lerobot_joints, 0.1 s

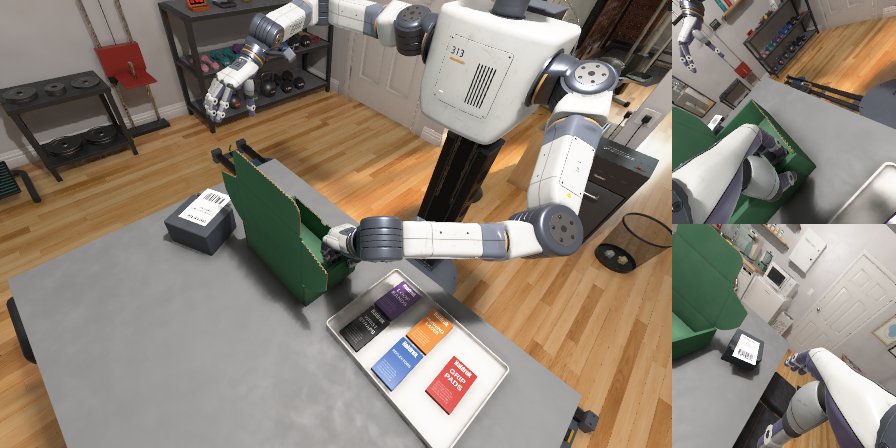R joints 62 86 -64 112 69 -40 25, 553 -401 212, 26 5 -97, 95 17 26, 96, tips 15 -12 123, 21 106 124, 4 106 125, -13 107 122, -28 104 102. L joints 60 22 -58 68 91 -83 -70, 579 63 64, 0 0 -100, 28 96 0, 3, tips 18 -36 124, 22 -57 126, 4 -53 125, -12 -49 120, -28 -52 109. Torso joints 706. Base. Camera 930 329 655, -51 -45 -73, -72 69 8
{"right_j1.pos": 62.5, "right_j2.pos": 86.4, "right_j3.pos": -63.6, "right_j4.pos": 112.3, "right_j5.pos": 69.3, "right_j6.pos": -39.9, "right_j7.pos": 24.5, "right_grip.pos": 100, "right_thumb_x.pos": 15.0, "right_thumb_y.pos": -12.1, "right_thumb_z.pos": 123.1, "right_index_x.pos": 21.1, "right_index_y.pos": 105.7, "right_index_z.pos": 124.2, "right_middle_x.pos": 4.0, "right_middle_y.pos": 106.4, "right_middle_z.pos": 125.3, "right_ring_x.pos": -12.5, "right_ring_y.pos": 106.8, "right_ring_z.pos": 121.6, "right_little_x.pos": -28.1, "right_little_y.pos": 104.4, "right_little_z.pos": 102.2, "left_j1.pos": 60.4, "left_j2.pos": 21.7, "left_j3.pos": -58.2, "left_j4.pos": 67.9, "left_j5.pos": 91.5, "left_j6.pos": -82.9, "left_j7.pos": -69.7, "left_grip.pos": 4, "left_thumb_x.pos": 17.5, "left_thumb_y.pos": -36.5, "left_thumb_z.pos": 124.0, "left_index_x.pos": 22.0, "left_index_y.pos": -56.7, "left_index_z.pos": 125.6, "left_middle_x.pos": 4.0, "left_middle_y.pos": -53.1, "left_middle_z.pos": 125.0, "left_ring_x.pos": -11.9, "left_ring_y.pos": -49.4, "left_ring_z.pos": 120.4, "left_little_x.pos": -27.9, "left_little_y.pos": -51.9, "left_little_z.pos": 109.1, "t1.pos": 705.6, "forward.pos": 0.0, "left.pos": 0.0, "turn_left.pos": 0.0}

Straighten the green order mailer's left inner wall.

{"right_j1.pos": 62.5, "right_j2.pos": 86.4, "right_j3.pos": -63.6, "right_j4.pos": 112.3, "right_j5.pos": 69.3, "right_j6.pos": -40.0, "right_j7.pos": 24.4, "right_grip.pos": 100, "right_thumb_x.pos": 14.9, "right_thumb_y.pos": -12.0, "right_thumb_z.pos": 123.1, "right_index_x.pos": 21.1, "right_index_y.pos": 105.6, "right_index_z.pos": 124.3, "right_middle_x.pos": 3.9, "right_middle_y.pos": 106.3, "right_middle_z.pos": 125.3, "right_ring_x.pos": -12.6, "right_ring_y.pos": 106.7, "right_ring_z.pos": 121.6, "right_little_x.pos": -28.1, "right_little_y.pos": 104.3, "right_little_z.pos": 102.2, "left_j1.pos": 60.1, "left_j2.pos": 22.0, "left_j3.pos": -58.2, "left_j4.pos": 68.9, "left_j5.pos": 91.5, "left_j6.pos": -83.2, "left_j7.pos": -69.6, "left_grip.pos": 0, "left_thumb_x.pos": 14.5, "left_thumb_y.pos": -63.5, "left_thumb_z.pos": 113.0, "left_index_x.pos": 20.4, "left_index_y.pos": -40.3, "left_index_z.pos": 118.5, "left_middle_x.pos": 4.5, "left_middle_y.pos": -46.8, "left_middle_z.pos": 121.8, "left_ring_x.pos": -11.9, "left_ring_y.pos": -48.4, "left_ring_z.pos": 119.4, "left_little_x.pos": -27.9, "left_little_y.pos": -51.8, "left_little_z.pos": 109.1, "t1.pos": 705.6, "forward.pos": 0.0, "left.pos": 0.0, "turn_left.pos": 0.0}
